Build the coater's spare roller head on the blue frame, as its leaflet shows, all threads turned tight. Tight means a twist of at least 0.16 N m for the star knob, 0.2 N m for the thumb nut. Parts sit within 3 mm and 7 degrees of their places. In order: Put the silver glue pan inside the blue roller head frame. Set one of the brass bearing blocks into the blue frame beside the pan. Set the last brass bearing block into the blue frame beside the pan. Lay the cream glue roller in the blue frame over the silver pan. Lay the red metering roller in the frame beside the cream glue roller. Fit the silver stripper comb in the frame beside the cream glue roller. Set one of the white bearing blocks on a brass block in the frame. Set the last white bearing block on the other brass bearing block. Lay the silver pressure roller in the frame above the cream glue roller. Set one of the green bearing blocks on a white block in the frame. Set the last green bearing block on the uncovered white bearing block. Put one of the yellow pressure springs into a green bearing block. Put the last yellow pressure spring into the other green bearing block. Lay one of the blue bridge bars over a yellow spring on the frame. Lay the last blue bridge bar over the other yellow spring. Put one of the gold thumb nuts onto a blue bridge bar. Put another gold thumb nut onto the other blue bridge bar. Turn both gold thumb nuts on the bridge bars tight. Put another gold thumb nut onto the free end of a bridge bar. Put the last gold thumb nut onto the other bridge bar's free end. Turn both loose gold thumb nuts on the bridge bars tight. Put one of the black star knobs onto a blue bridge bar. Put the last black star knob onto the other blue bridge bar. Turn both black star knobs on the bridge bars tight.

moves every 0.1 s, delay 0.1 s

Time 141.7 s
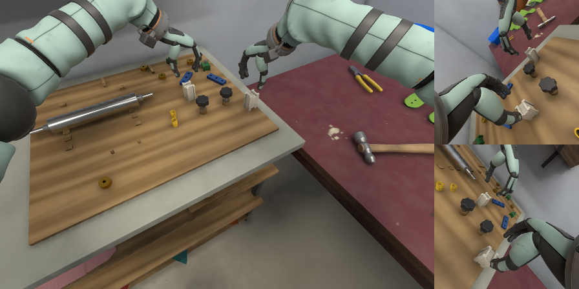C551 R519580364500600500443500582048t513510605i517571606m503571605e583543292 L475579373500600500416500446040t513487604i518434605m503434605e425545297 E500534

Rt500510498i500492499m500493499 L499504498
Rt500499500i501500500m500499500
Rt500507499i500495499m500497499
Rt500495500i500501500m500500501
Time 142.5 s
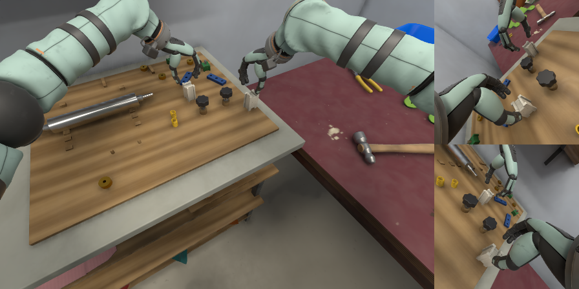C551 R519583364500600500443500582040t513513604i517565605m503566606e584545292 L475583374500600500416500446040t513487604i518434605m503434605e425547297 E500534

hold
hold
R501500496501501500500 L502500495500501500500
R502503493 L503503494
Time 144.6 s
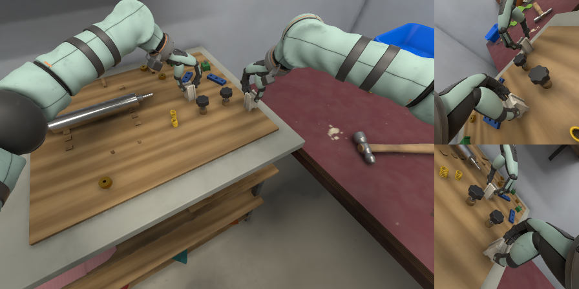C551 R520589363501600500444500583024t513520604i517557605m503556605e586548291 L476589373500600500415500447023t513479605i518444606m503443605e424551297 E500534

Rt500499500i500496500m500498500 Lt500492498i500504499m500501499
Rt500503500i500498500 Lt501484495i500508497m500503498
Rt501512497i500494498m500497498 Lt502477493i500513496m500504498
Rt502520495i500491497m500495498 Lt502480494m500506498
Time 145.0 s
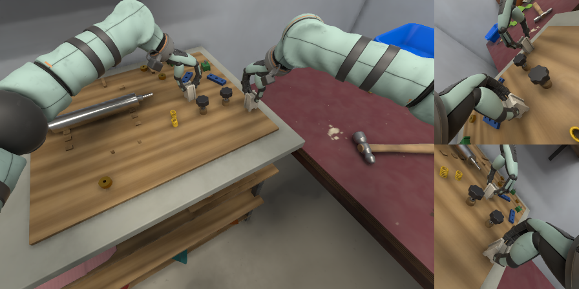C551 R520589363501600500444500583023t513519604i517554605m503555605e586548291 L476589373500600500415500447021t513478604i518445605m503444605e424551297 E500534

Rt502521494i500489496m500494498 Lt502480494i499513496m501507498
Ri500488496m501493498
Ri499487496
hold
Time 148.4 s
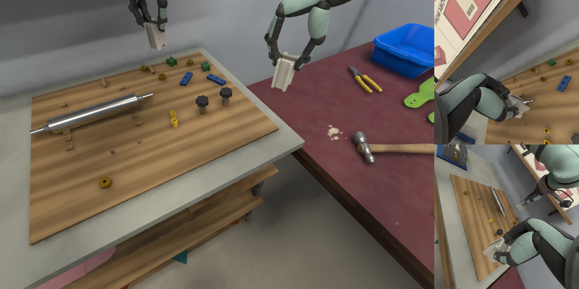C551 R524544325500600500414500551020t514522604i517554605m504554605e601526277 L464544361500600500586500450020t513477604i518445605m504444605e441509288 E500534

B499503509
B498506519
B497510529
B496513538
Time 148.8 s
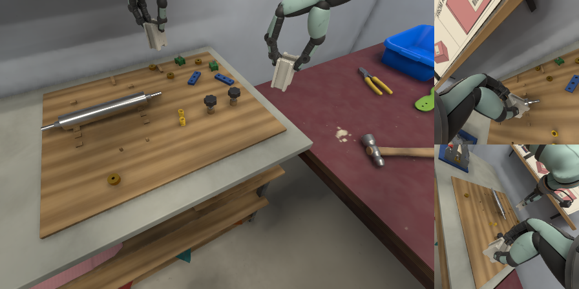C551 R523544325499600500414500551020t514522604i517554605m504554605e602526276 L464544361499600500586501450020t513477604i518445605m504444605e441509289 E500534

B494516547
B493518555
B492520561
B492522567
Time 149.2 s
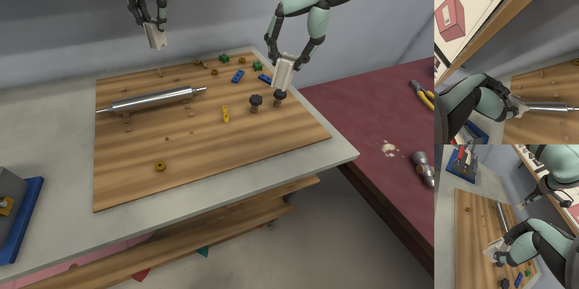C551 R524544325500600500414500551020t514522604i517554605m504554605e604525275 L464544361500600500586500450020t513477604i518445605m504444605e444509290 E500534

R499498498 B491524572
B491525576
Rt501520493m499493497 B490526578
L498498497 B490526578
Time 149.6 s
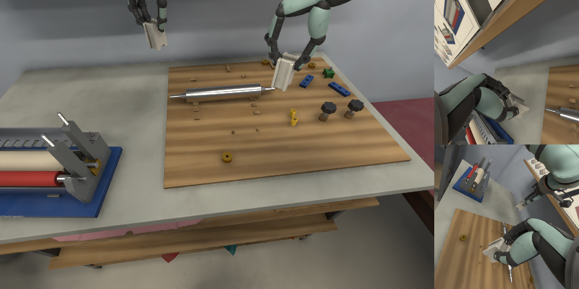C551 R524544325500600499414500551020t514522604i517554605m504554605e605525274 L464544361500600500586500450020t513477604i518445605m504444605e445509290 E500534

B490525578
B490525576
Lt503480494m499507497 B491524573
B492522568
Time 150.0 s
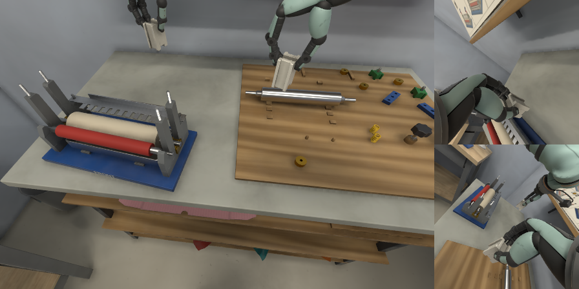C551 R524544325500600500414500551019t514522604i517554605m502554605e605525274 L464544361500600500586500450020t513477604i518445605m504444605e445509290 E500534

B492521563
B493519557
Rt500519494 B494516549
B495513541
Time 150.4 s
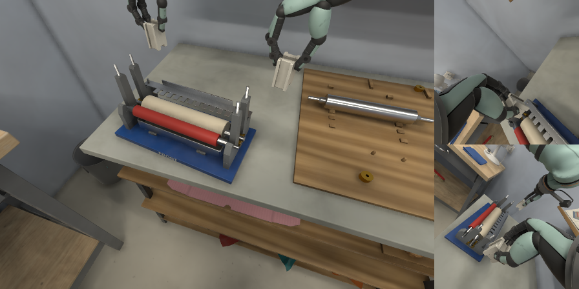C551 R524544325500600500414500551019t514522604i517554605m502554605e605526275 L464544361500600500586500450020t514477605i518445605m503445605e444509289 E500534

B496511531
B498508522
B499504512
hold
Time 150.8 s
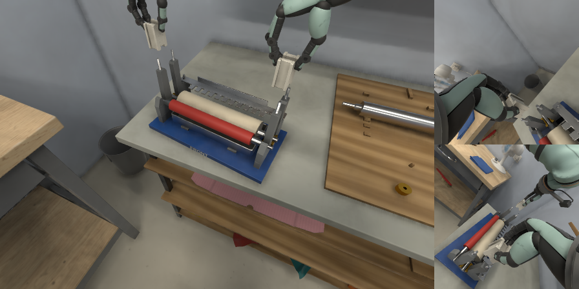C551 R524544325500600500414500551020t513522604i517554605m502554605e603526277 L464544362500600500586500450020t514477605i518445605m503445605e442509289 E500534

hold
hold
Lt501480494
hold
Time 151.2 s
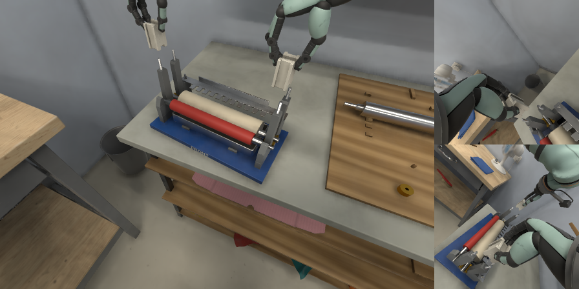C551 R524544325500600500414500551020t513522604i517554605m502554605e601526277 L464544361499600500586500450020t514477605i518445605m503445605e440509288 E500534

hold
hold
hold
R502503497 L502502497
R503508496 L505507496500501500500
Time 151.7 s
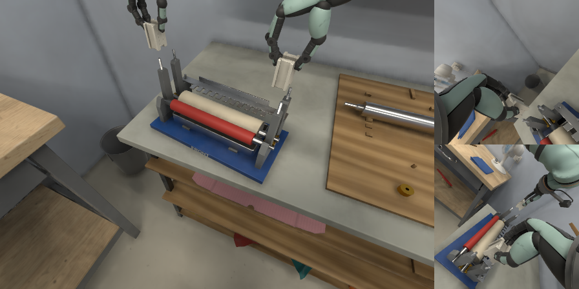C551 R524544325500600500414500551020t513522604i517554605m502554605e602526277 L464544361500600500586500450020t514477605i518445605m503445605e441509288 E500534

R505514495500501500500 L508513496t500480493
R507517495 L508516497500501499500
R505513496 L504514498
R502506497 L500508498
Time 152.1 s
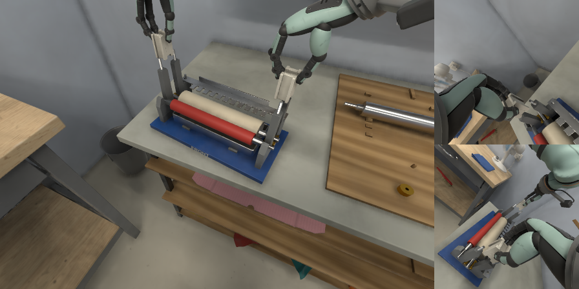C551 R526550324500600500414500551020t513522604i517554605m502554605e605529275 L467550361500600500586500449020t513477605i518445605m503445605e441511289 E500534

R500502498t499519494m501493498 L499503498
hold
hold
R498500499501499500500 L498501499501502499500
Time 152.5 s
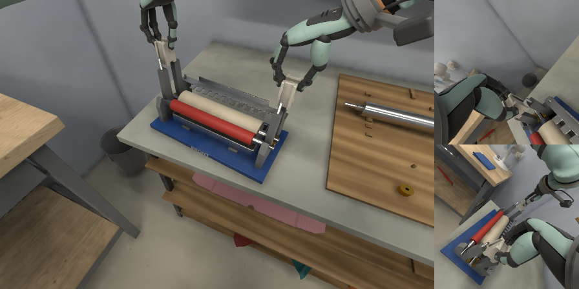C551 R527552323500600500414500551020t512522604i517554605m503555606e606530274 L468552361500600500586500448020t513477605i518445605m503445605e440512290 E500534

R497503500502497500500 L498504500501503499500
R497509499 L498510500
R499516499t503519494m501492497 L499516499
R500521499 L500520498
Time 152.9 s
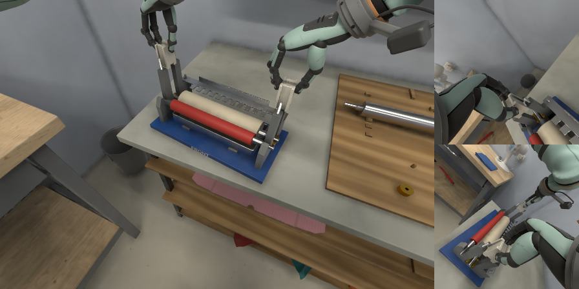C551 R526555324499600501413499549020t511522604i517554605m503555606e606531275 L467555361501600501584500446020t512477605i518445605m503445605e438513290 E500534

R500526499 L499523499
R499524499 L499523499500500499500
R499522499 L499522498
R499521498 L498522498
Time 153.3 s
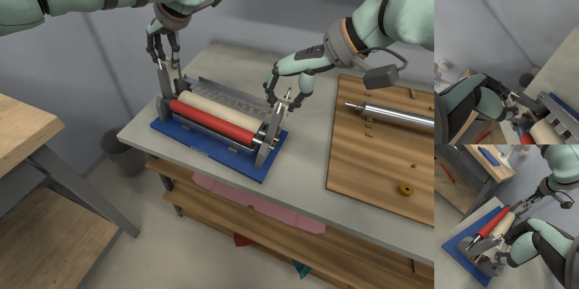C551 R526566323499600501413499549020t512522604i517554605m504554606e608536274 L468566361501600501584499446020t512477604i518445605m503445605e436516292 E500534

R499521498 L499522498
R499518499 L499518498
R499513499 L499512498
R499506498 L499505498
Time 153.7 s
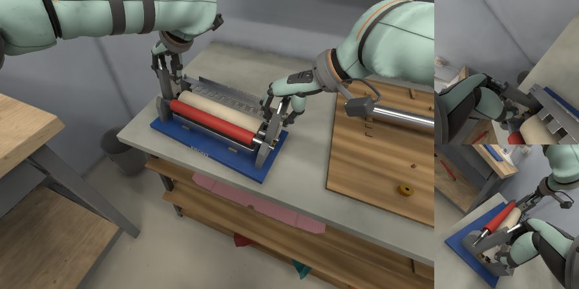C551 R527575323499600501413499549020t512522604i517554605m504554606e609541274 L468576361502600501584499446020t512477604i518445605m503445605e435521293 E500534

hold
hold
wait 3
L498497499
hold
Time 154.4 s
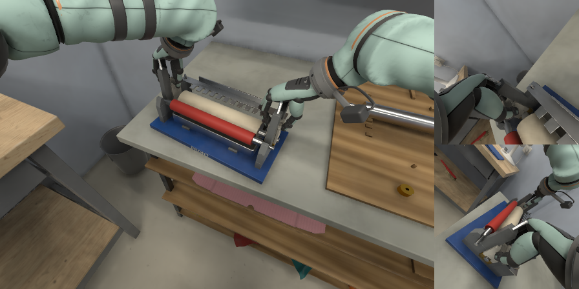C551 R527577323499600501413499549020t512522604i517554605m504554606e609542274 L468577361502600501584499446020t512477604i518445605m503445605e435521294 E500534

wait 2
Rt501510497i500494498m500496498 Lt501490497i500507498m501503499
Rt499500500i500499500m500499500 Lt500499500i500501500m500501500
Rt500499500i500501500m500501500 Lt500501500i500499500m500499500
Rt500499500i500502500m500502500 Lt500501500i500498500m499498500
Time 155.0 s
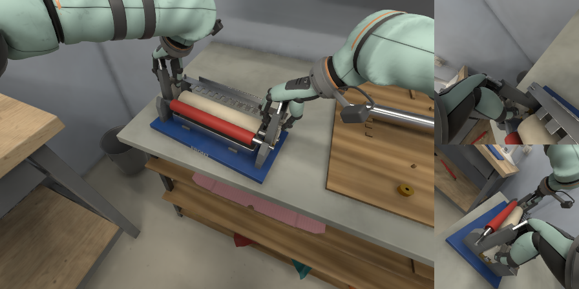C551 R527577323499600501413499549021t512521604i517555605m504555606e609542274 L467577361502600501584499446021t513478605i518445605m503444605e435521294 E500534

R499498499t500499500i500502500m500503500 Lt500501500i500497500m500497500
Rt500498500i500503500m500503500 Lt500502500i500497500m500497500
Rt501495500i500506500m500506500 Lt500505500i500495500m500496500
Rt501496500 Lm501497500
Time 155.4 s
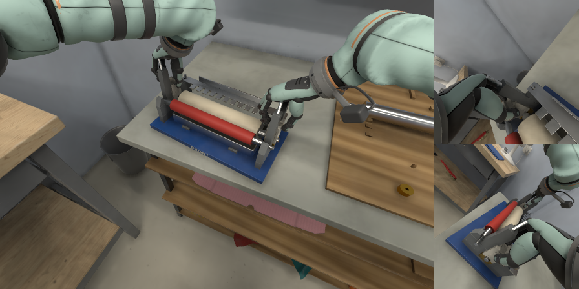C551 R526577323499600501413499549026t512519604i517557606m504558606e609542274 L467577361502600501584499446026t512480605i518442605m503441605e435521294 E500534

Rt501498500 Lt500503500
Lm501499500
R499497499 L499497498m500499500
R499494499 L499494498
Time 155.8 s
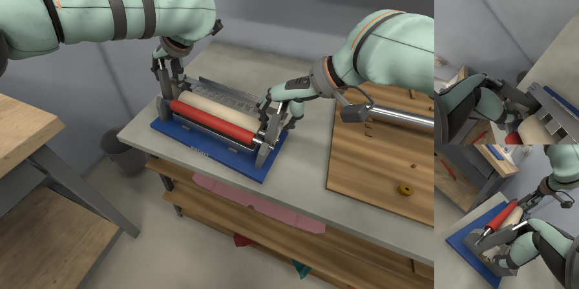C551 R526577324499600501413499549034t513516604i517562605m504562606e609542274 L467577361502600501584499446033t512484605i518438605m503439605e435521294 E500534

R499490499 L499489499
R500484498 L499484499
R500478498501502500500 L499477498500503500500
R499472499500504500500 L499470498500509501500
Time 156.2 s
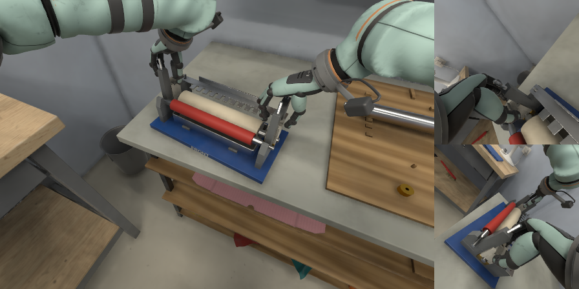C551 R527573323499600501413499549034t513516604i517562605m504563606e609540274 L467573361502600501584499446034t512484605i518438605m503438605e435520293 E500534

R498466499500510500500 L499465499501518501500
R499461499500520500500 L499462501501528500500
R504462498500527499500 L500465508500534500500
R511468497499531500500 L500474518500538500500
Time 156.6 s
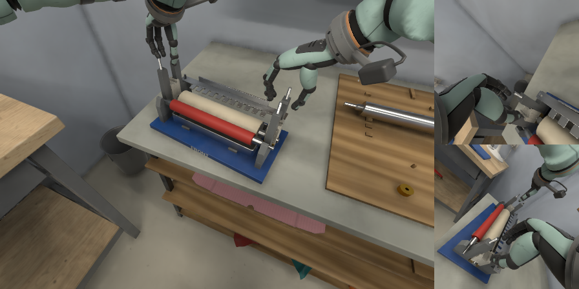C551 R527560324500600501423499564034t513516604i517562605m504563606e607532273 L467559362501600501567500425034t512484605i518438605m503438605e428515290 E500534

R523478498499533500500 L500485527500538500500
R536491498500531500500 L501494534501535501500
R542499496500527500500 L502499531501527501500
R542502495500524500500 L501501521501517500500
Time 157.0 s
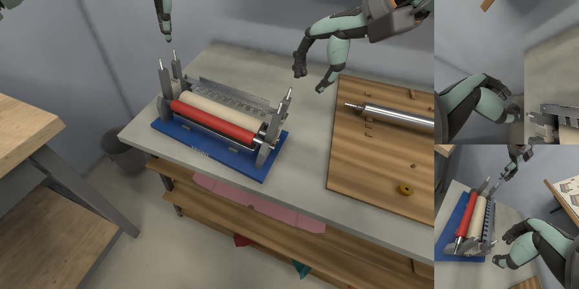C551 R537551323500600501461499592034t513516604i517562605m504563606e611523266 L468551373500600500517500401034t512484605i518438605m503438605e426521292 E500534

R534502495499518500500 L500501510501510499500
R522501497499512499500
R510500498500506499500 L499499499
R503499499500502499500
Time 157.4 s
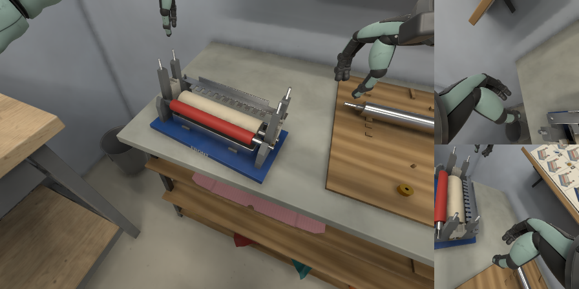C551 R552552322500600500488500599034t513516604i517562605m504563606e616522258 L468552379500600500499500400034t512484605i518438605m503438605e428525294 E500534

hold
hold
hold
B500497498
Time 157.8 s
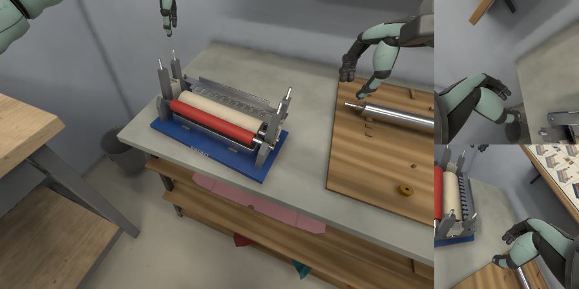C551 R553552322501600500490500600034t513516604i517562605m504563606e616522257 L468552380500600500499500400034t512484605i518438605m503438605e429525294 E500534

B498490492
B496479485
L504497497500500501500 B495468477
L507497497 B493458469
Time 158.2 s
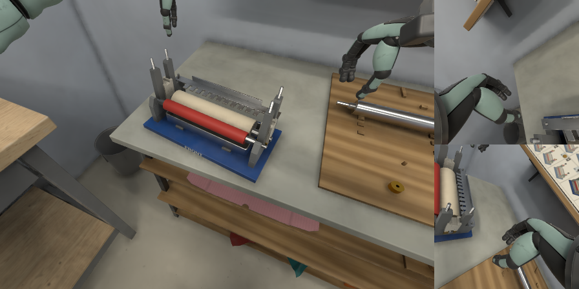C551 R553552321502600500490500600034t513516604i517562605m504563606e618522257 L469552380501600500499500400034t512484605i518438605m503438605e431524294 E500534

B491450463
R502499498 B489444458
B488440455
B488437453
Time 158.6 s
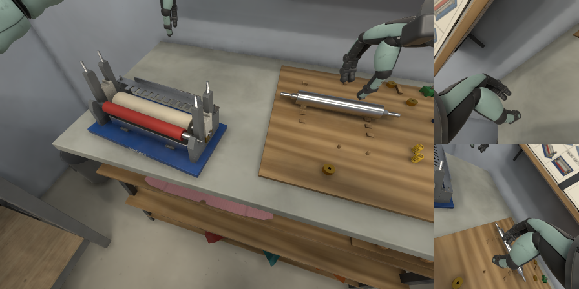C551 R553552321501600500490500600034t513516604i517562605m504563606e617522256 L469552379500600500499500400034t512484605i518438605m503438605e429524294 E500534

B488437452
B488438453
B489441456
B490446460
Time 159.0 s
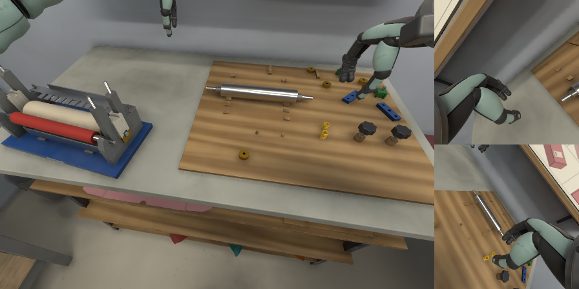C551 R553552321501600500490500600034t513516604i517562605m504563606e616522257 L468552380500600500499500400034t512484605i518438605m503438605e428524294 E500534

B491454465
B493463472
B495473480
B497483487
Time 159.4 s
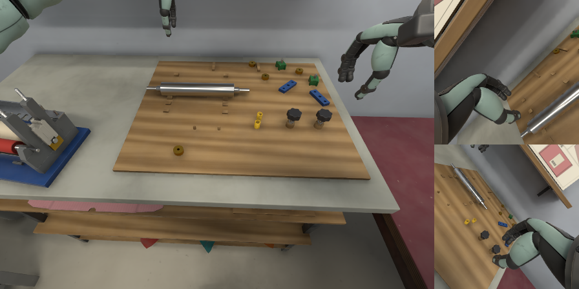C551 R552552322500600500490500600034t513516604i517562605m504563606e614522258 L468552380500600500499500400034t512484605i518438605m503438605e427525294 E500534

hold
hold
hold
hold
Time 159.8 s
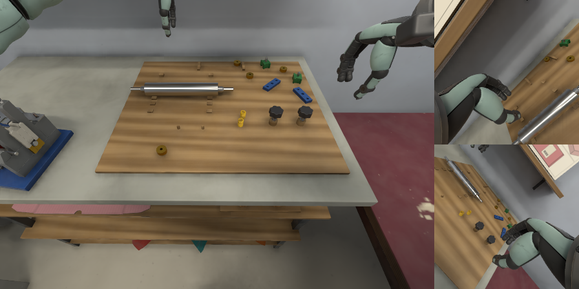C551 R552552322501600500490500599034t513516604i517562605m504563606e615522258 L468552380500600500500500400034t512484605i518438605m503438605e428525294 E500534

hold
hold
hold
hold
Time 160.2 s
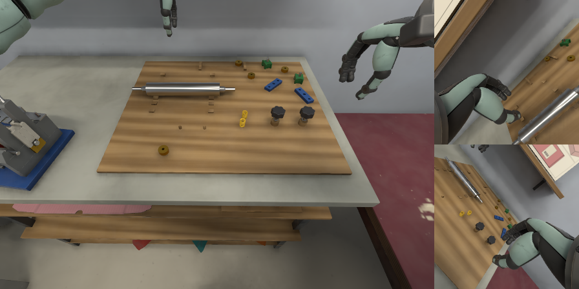C551 R553552322501600500490500600034t513516604i517562605m504563606e616522257 L468552380500600500499500400034t512484605i518438605m503438605e429525294 E500534

L498500498
L499504498t500505500i500495500m500494500
L500510497t500510500i500490500m500489500
L501521497
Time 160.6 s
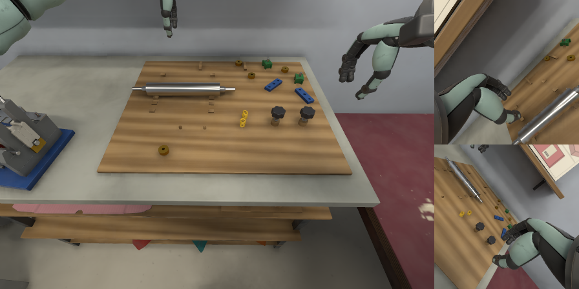C551 R553552322501600500490500600034t513516604i517562605m504563606e616522257 L469553380500600500499500400035t512485605i518437605m503437605e429525294 E500534

L501532497m500494500
L502542497
L502548497500501500500
L501547496
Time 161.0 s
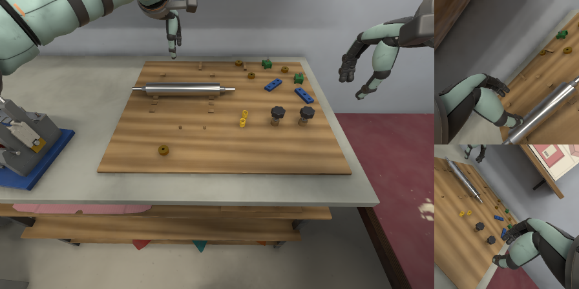C551 R553552322501600500490500600034t513516604i517562605m504563606e616522257 L469567379500600500500500400053t512493605i518428605m503427605e425531295 E500534

L501540497
L501527497
L500514498e503506501
L499504498
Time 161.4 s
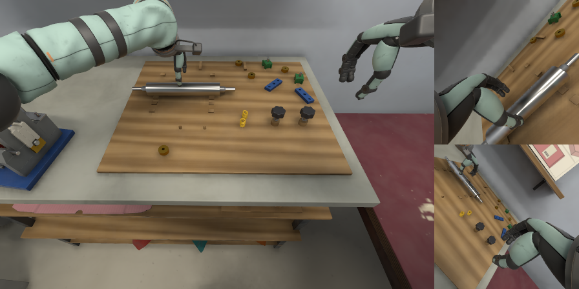C551 R553552322501600500490500600034t513516604i517562605m504563606e616522257 L470585378500600500499500400054t512494605i518428605m503427605e422540296 E500534

L499499498
hold
hold
hold
hold
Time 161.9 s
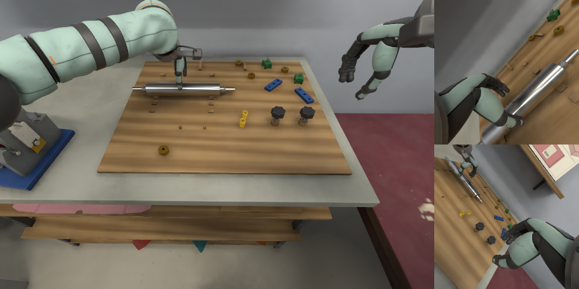C551 R553552322501600500490500600034t513516604i517562605m504563606e616522257 L470587378500600500499500400054t512494605i518428605m503427605e422540296 E500534

L500498499
hold
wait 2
L500502498
L499506498
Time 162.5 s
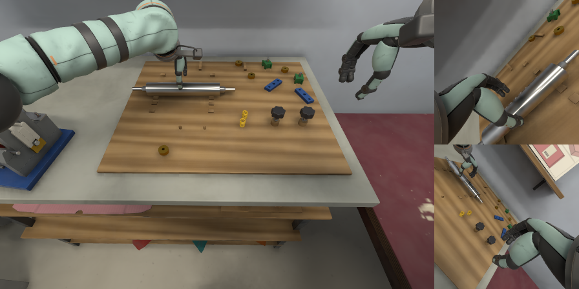C551 R553552322501600500490500600034t513516604i517562605m504563606e616522257 L470587379500600500499500400054t512494605i518428605m503427605e423540296 E500534

L499512499
L499515499
L499514498
L500510498
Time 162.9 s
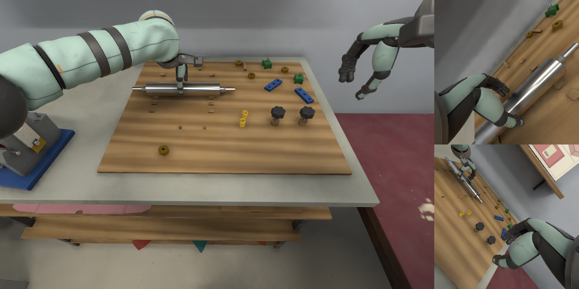C551 R553552322501600500490500600034t513516604i517562605m504563606e616522257 L470592379500600500499500400054t512494605i518428605m503427605e423543297 E500534

L500505498
hold
hold
hold
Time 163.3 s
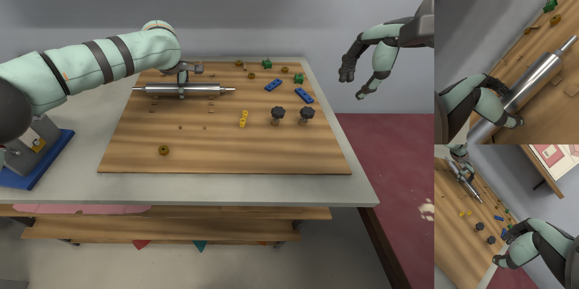C551 R553552322501600500490500600034t513516604i517562605m504563606e616522257 L470596378500600500499500400054t512494605i518428605m503427605e423544297 E500534

Lt500496500i500505500m500505500
hold
Lm500505500
Lt500497500i500505500m500505500
Lt500496500i500505500m500505500
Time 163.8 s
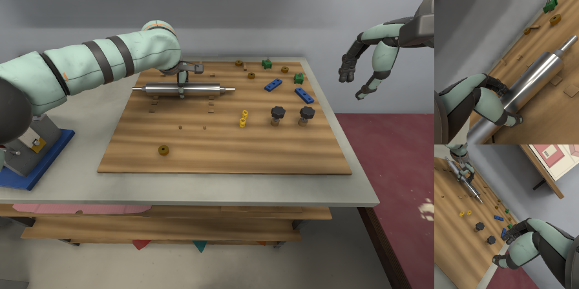C551 R553552322501600500490500600034t513516604i517562605m504563606e616522257 L470596378500600500499500400046t512491605i518432605m503432605e423544297 E500534

Li500505500m500505500
Lt500496500i500505500m500505500
Lt500496500i500501500m500505500
Lt500496500i500499500m500500499
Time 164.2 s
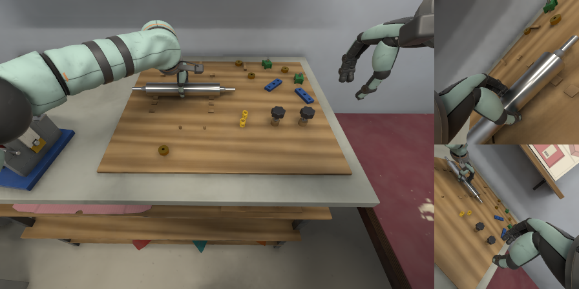C551 R553552322501600500490500600034t513516604i517562605m504563606e616522257 L470596378500600500499500400037t512487605i518437606m503437606e423544297 E500534

Lt501492499i500506499m500503499
Lt502475493i499517495m500509497
Lt504462485i499527491m501515495
Lt504459482i499528490m501516495
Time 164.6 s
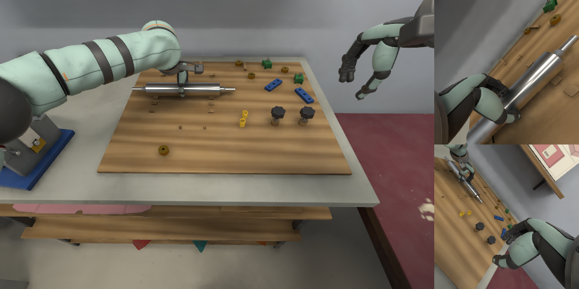C551 R553552322501600500490500600034t513516604i517562605m504563606e616522257 L470596378500600500499500400033t513484605i518439605m503438605e423544297 E500534

Lt505459481i499529489m501517494
R499498500 L499496498
R499498502 L499494498
R500499504 L499489494t503459481
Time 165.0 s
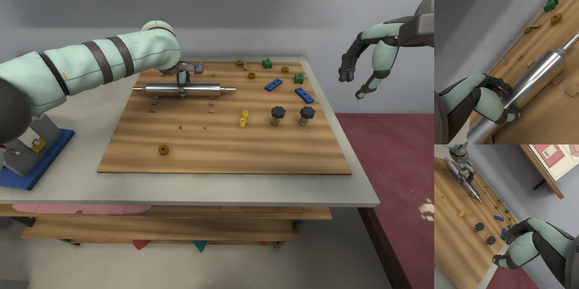C551 R553552322501600500490500600034t513516604i517562605m504563606e616522257 L470596378500600500499500400032t514484605i525440605m505439605e423544296 E500534

R500498504 L497484487
R499498503 L494478479
L491469471t508458480
L489465466
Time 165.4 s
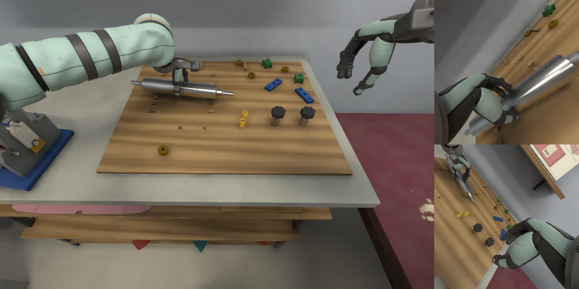C551 R553552324501600500490500600034t513516604i517562605m504563606e615522258 L469590372500600500499500400031t508484604i527443605m505438605e417541295 E500534

L488464463499500499500t512457480i490525489m499518493
R500498498 L488463461499501499500e474476483
L487461459499503500500e474475480
L486459457499505500500t511457480e474478478
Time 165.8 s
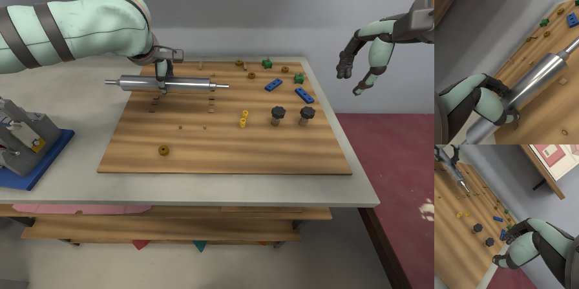C551 R553552324501600500490500600034t513516604i517562605m504563606e616522258 L464576356501600501497501400032t513485604i517440605m504440605e404531288 E500534

L486459456499507500500t506457480m500514495e475481475
L487461458499508500500e477485476
L488463462499509500500t499457481m500512496e481486477
L489467465499509500500e483489478
